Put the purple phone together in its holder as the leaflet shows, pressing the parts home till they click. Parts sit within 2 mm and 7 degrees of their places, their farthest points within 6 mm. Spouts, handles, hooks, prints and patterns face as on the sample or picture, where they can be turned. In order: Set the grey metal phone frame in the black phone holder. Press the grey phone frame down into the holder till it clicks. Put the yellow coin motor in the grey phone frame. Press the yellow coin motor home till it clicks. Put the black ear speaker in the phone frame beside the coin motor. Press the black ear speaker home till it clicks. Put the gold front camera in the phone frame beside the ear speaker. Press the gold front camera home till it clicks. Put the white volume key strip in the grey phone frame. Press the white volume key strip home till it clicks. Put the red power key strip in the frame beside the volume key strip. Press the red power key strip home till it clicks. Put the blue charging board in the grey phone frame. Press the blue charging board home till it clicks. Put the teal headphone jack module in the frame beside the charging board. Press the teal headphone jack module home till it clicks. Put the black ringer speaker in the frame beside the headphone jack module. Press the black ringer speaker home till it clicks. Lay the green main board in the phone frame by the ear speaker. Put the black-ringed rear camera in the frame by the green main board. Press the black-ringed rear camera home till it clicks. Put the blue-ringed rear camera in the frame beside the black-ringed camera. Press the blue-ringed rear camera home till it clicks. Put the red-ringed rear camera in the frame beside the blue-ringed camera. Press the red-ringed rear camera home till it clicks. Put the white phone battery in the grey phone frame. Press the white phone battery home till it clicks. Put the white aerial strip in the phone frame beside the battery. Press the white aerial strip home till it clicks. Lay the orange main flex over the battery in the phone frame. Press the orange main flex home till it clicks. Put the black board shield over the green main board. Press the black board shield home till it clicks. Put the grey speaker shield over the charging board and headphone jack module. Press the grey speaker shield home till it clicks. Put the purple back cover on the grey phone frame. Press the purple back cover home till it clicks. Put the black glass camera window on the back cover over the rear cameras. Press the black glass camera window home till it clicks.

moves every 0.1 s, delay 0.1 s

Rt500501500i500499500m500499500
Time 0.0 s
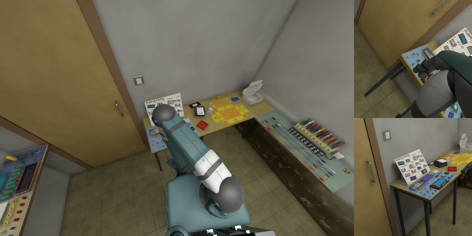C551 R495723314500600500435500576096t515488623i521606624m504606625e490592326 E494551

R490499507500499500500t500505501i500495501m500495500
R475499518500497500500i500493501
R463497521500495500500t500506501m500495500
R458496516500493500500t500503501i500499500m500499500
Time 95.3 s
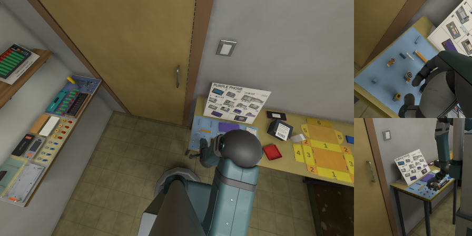C566 R546720290501600500522500598009t518530607i518564608m506544574e543579263 E600566

R500500499
hold
R499500500
R497503500500499500500
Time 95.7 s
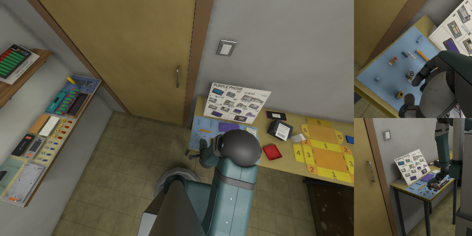C566 R546721289501600500522500598009t518530607i518564608m506544574e543580263 E600566

R496507500
R496510500
R496512500500500501500
R498509500
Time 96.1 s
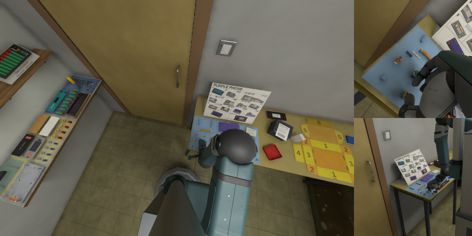C566 R544724289501600500521500598009t518530607i518564608m506544574e543582264 E600566

R499506500
hold
hold
Rt500504500i501495500
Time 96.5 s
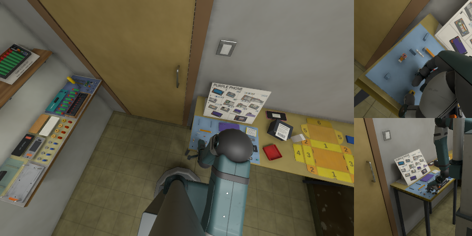C566 R544726289500600499521500598009t518530607i518564608m506544574e542585265 E600566

hold
Rt500504500i501495500
Ri500495500
Rt500502500i500495500
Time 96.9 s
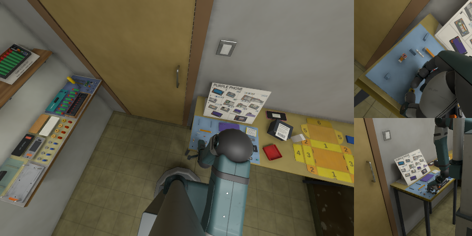C566 R544726289500600499521500598002t518534607i519558608m506544574e542585265 E600566

Rt500502500i500495500
Rt500499499i500499499
Rt500501498i500498498m500500497
hold
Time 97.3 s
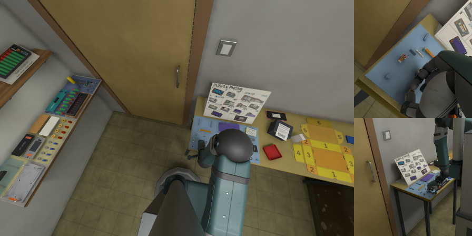C566 R544726289500600499521500598001t518534607i519556608m507544574e542585265 E600566

R500498500t501503499i501497499m500500497
R500494500t500503499m500500497
R501487502m500500497
R501482505i500496498m500500497
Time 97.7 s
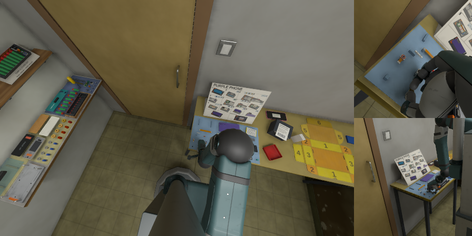C566 R544725289500600499521500598000t518535606i519555608m507544570e542584265 E600566

R502483509m500500497
R503486512
R502492509
hold
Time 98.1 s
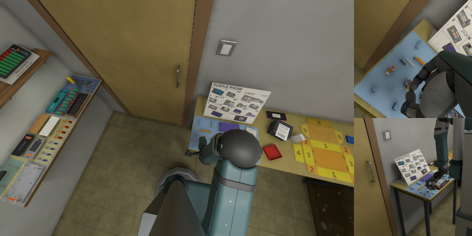C566 R545718294500600500521500598000t518534606i519555608m507544567e542577262 E600566

hold
hold
B497500500
B488500500
B476500500
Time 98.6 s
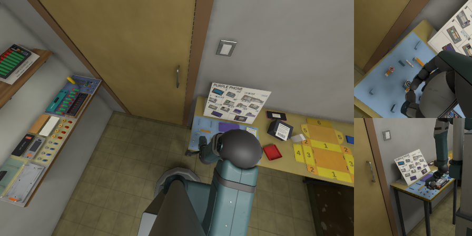C566 R544718294500600499521500598000t518534606i519555608m507544567e541577262 E600566

B463500499
B453500499
B444500499
B439500499
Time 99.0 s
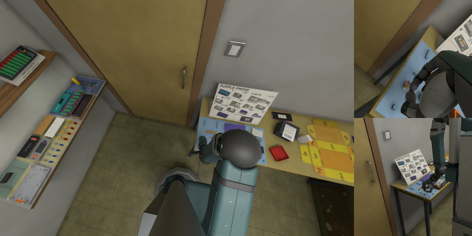C566 R544718294500600499521500598000t518534606i519555608m507544567e541577262 E600566

B436500499
B436500499
B438500499
B443500499
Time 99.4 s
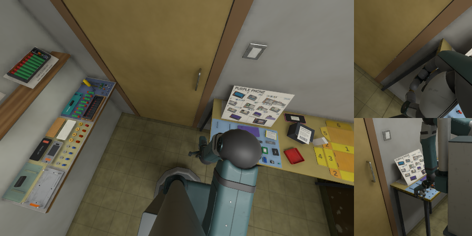C566 R545718294500600499521500598000t518534606i519555608m507544567e542577262 E600566

B451500499
B461500499
B472500500
B485500500
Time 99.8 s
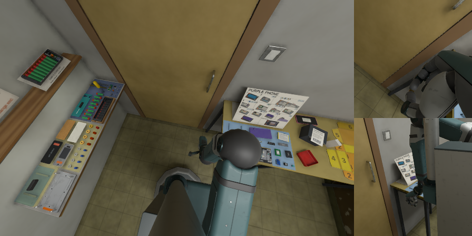C566 R545718294501600499521500598000t518534606i519555608m507544567e542577262 E600566

hold
hold
hold
hold
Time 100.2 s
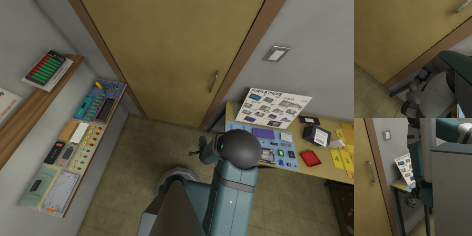C566 R545718294500600499521500598000t518534606i519555608m507544567e541577262 E600566

hold
hold
hold
R513500498500505501500
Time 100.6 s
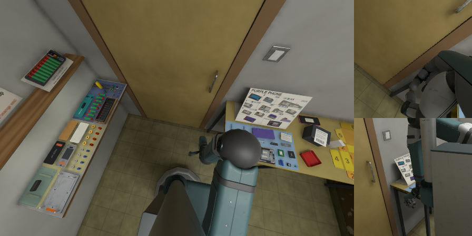C566 R545718294500600499521500598000t518534606i519555608m507544567e542577262 E600566

R527500496501510502500
R540500493501513502500
R548500492501515502500
R551500492501516502500
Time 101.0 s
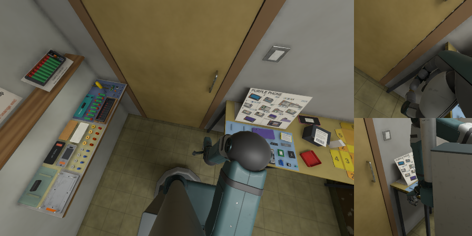C566 R554718292498600500533500594000t518534606i519555608m507544567e548577260 E600566

R552500491501516502500
R553500490501515501500
R553500491502515501500
R552500491502515501500
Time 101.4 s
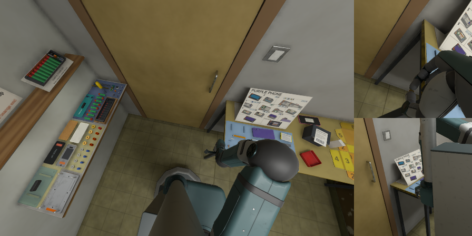C566 R576718289495600503554500584000t517534606i519555608m507544567e562578255 E600566

R552500491501514501500
R553500490501514501500
R552500490502513501500
R552500490502513501500
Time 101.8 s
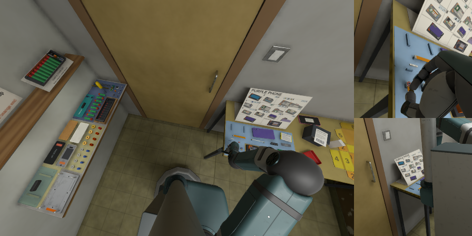C566 R597718286494600506571500571000t517534606i519555608m507544567e574579248 E600566

R552500490502512501500
R552501490502512501500
R552501490502511501500
R551500490502511501500
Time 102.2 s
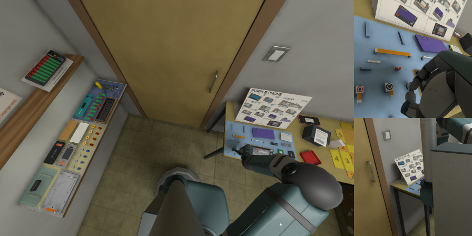C566 R619718283493599510583500556000t517534606i519555608m507544567e583582241 E600566

R551500490502511501500
R551501490502510501500
R550502490502510500500
R546501491502509500500
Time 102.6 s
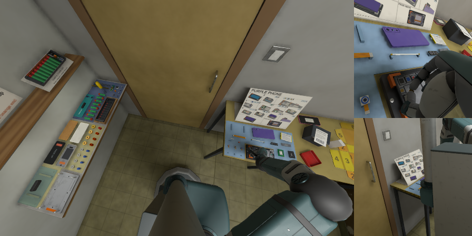C566 R641719280493599514591500542000t517534606i519555608m507544567e590587235 E600566

R540501492502508500500
R532502493502507500500
R524503495502506500500
R513502497
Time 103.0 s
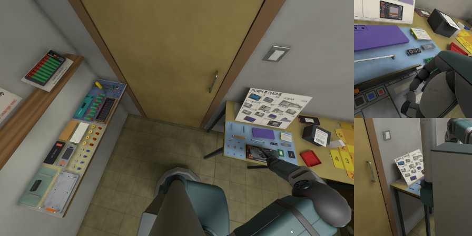C566 R658720277494598518595500531000t517534606i519555608m507544567e595594230 E600566

R505500498
R501500499500500500500
hold
hold
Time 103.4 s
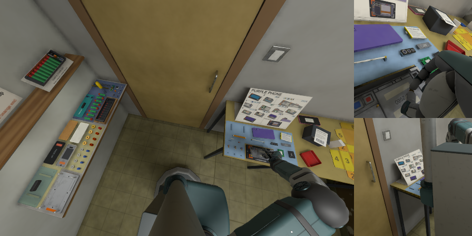C566 R662720277494598519596500528000t517534606i519555608m507544567e596596230 E600566

R499503499
R498506499
R499507499
R500505500t501502499i501497498
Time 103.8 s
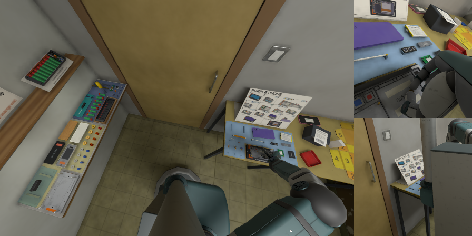C566 R661722276494598519596500528000t517534606i519555608m507544567e597597230 E600566

R500502500t500501500i500499500
Rt500499500i500501500
Rt500496500i499503500
Rt500494500i499506500
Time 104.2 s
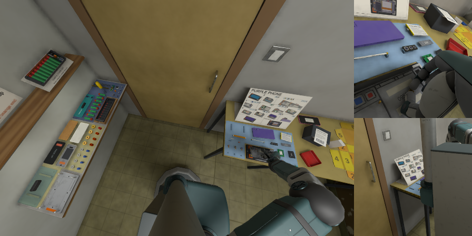C566 R661723276494598519596500528001t518534606i519555608m507544567e597598230 E600566

Rt500497500i499508500m500500502
Rm500501504
Rt500501500m500500506
R500500500500499500500m500500505
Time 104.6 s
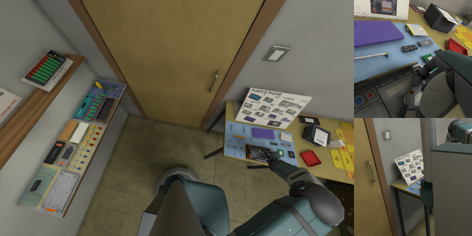C566 R661723276494598519596500528008t518530606i518563608m507544568e597598230 E600566

R500498500497495498500
R501495499494491497500
R503491496492489497500m500500501
R505489493491490497500
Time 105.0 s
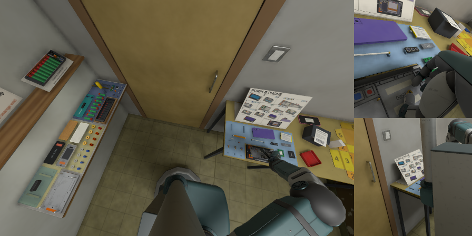C566 R662722276496599512593499537008t518530606i518564608m507544573e597597230 E600566

R506492491492490497500
R505496492492490497500
hold
R501499498499498499500
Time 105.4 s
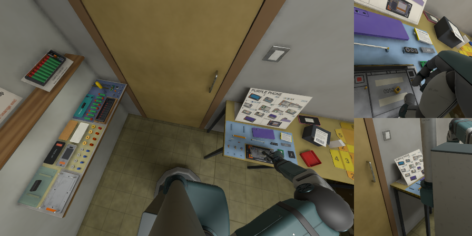C566 R664719272499600500587500550008t518530606i518564608m507544574e597594228 E600566

hold
hold
R486499503500498500500
R470499507500496500500
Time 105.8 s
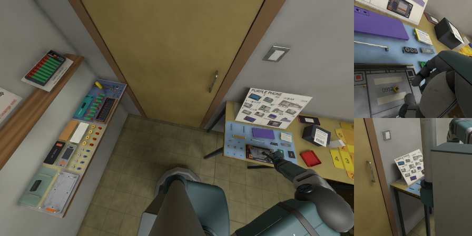C566 R663719272500600500586500550008t518530606i518564608m507544574e597594228 E600566

R457499510500494500500
R450499511500493500500
R446499512500493501500
R445499512500492501500
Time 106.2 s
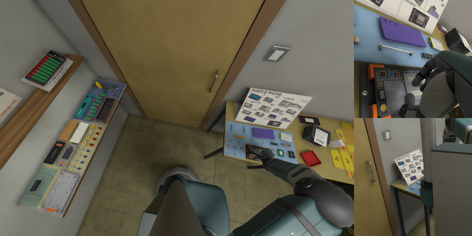C566 R645718276501600500581499558008t518530606i518564608m507544574e592588233 E600566

R445500513500491500500
R445500513500491500500
R445500513500491501500
R445500513500490501500
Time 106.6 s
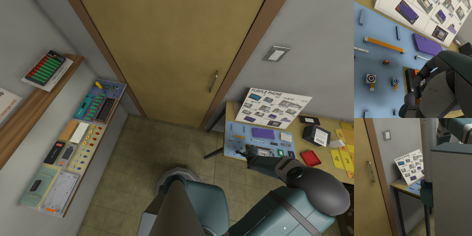C566 R622718281501600500573499568008t518530606i518564608m507544574e584582239 E600566

R445500513500490501500
R444500513500489501500
R445499514500488500500
R444500514500488500500
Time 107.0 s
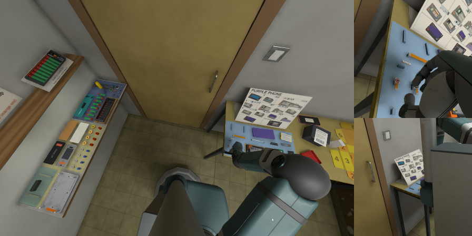C566 R598718286500600500562500579008t518530606i518564608m507544574e575579247 E600566

R444500513500488501500
R444500513500488501500
R444500513500487500500
R443500513500486500500
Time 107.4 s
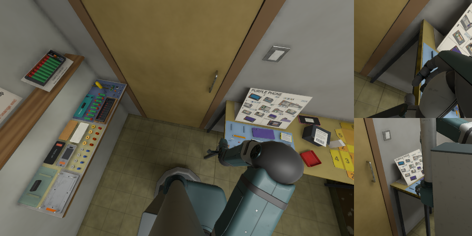C566 R575718291500600500546500589008t518530606i518564608m507544574e563577254 E600566

R444500513500486500500
R444500512500487501500
R448500512500488501500
R453499511500489501500
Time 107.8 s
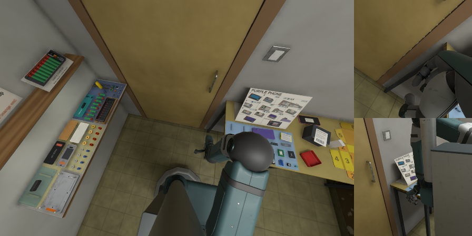C566 R552718296500600500527500596008t518530606i518564608m507544574e548577260 E600566

R461499508500490500500
R469500506500492500500
R482500504
R493500502
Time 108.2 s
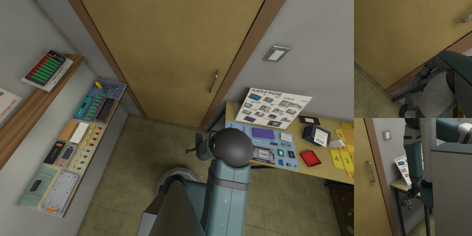C566 R538718299500600499514500599008t518530606i518564608m507544574e537577263 E600566

hold
hold
hold
B503500500
B509500500
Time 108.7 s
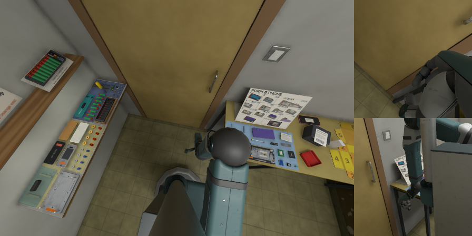C566 R537718299500600500514500599008t518530606i518564608m507544574e536577263 E600566

B516500500
B522500500
B528500500
B534500501
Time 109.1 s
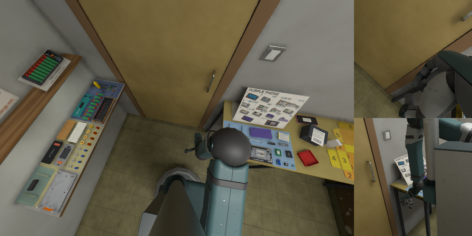C566 R537718299500600500514500599008t518530606i518564608m507544574e536577263 E600566

B540500501
B545500501
B550500500
B554500500
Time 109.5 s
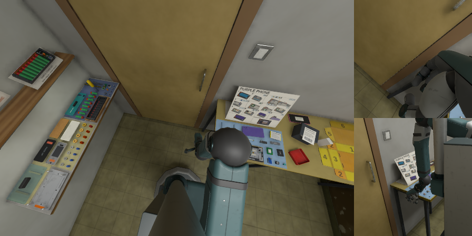C566 R537718299500600500514500599008t518530606i518564608m507544574e536577263 E600566

B558500501
B562500501
B566500501
B569500500
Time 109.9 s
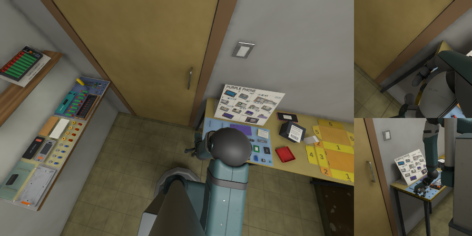C566 R537718299500600500514500599008t518530606i518564608m507544574e536577263 E600566

B571500501
B572500501
B573500501
B574500501
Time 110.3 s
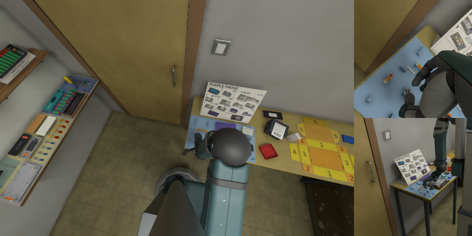C566 R537718299500600500514500599008t518530606i518564608m507544574e536577263 E600566

B574500501
B573500501
B572500500
B571500500
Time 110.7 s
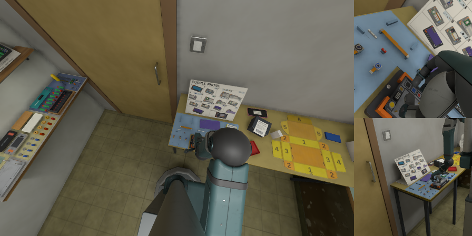C566 R537718299500600500514500599008t518530606i518564608m507544574e536577263 E600566

B568500501
B566500501
B562500501
B559500501
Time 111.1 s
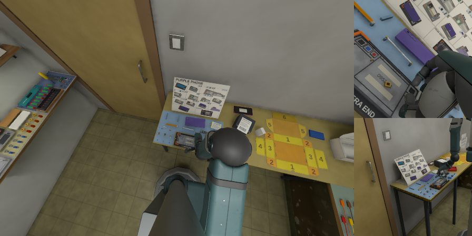C566 R537718299500600500514500599008t518530606i518564608m507544574e536577263 E600566

B554500501
B549500500
B544500500
B539500500
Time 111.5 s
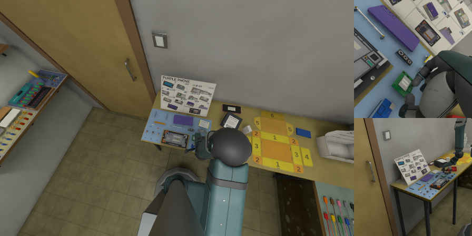C566 R537718299500600500514500599008t518530606i518564608m507544574e536577263 E600566

B534500500
B527500500
B521500500
B515500500
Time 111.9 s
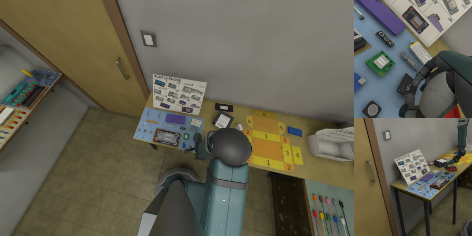C566 R537718299500600500514500599008t518530606i518564608m507544574e535577263 E600566

B509500500
B503500503
B500500513
B499500529
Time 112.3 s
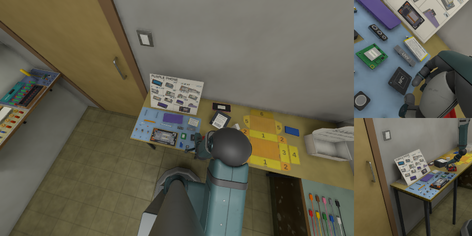C566 R537718299500600500514500599008t518530606i518564608m507544574e535577263 E600566

R499500500 B500500546
R499500500 B500500558
B500500565
B500500568
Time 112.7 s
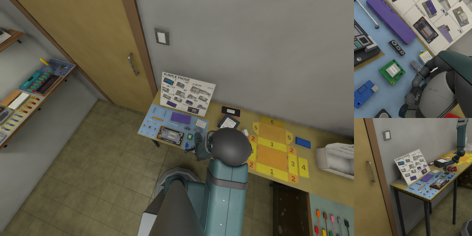C566 R537718299500600500514500599008t518530606i518564608m507544574e536577263 E600566

B500500566
B500500559
B500500547
B500500532
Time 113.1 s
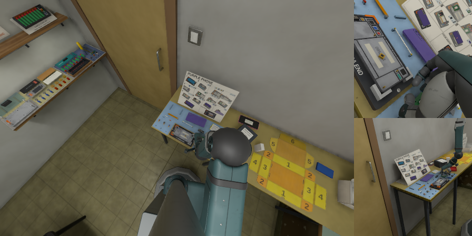C566 R537718299500600500514500599008t518530606i518564608m507544574e536577263 E600566

B500500515
R501499499
hold
R500500500
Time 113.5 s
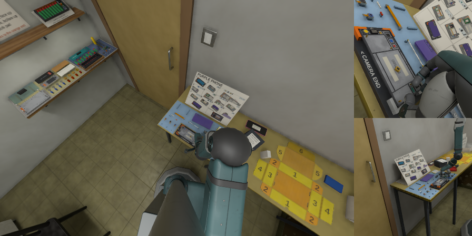C566 R537718299500600500514500599008t518530606i518564608m507544574e536577263 E600566

hold
hold
hold
R492500511500496499500t500501499i500498499
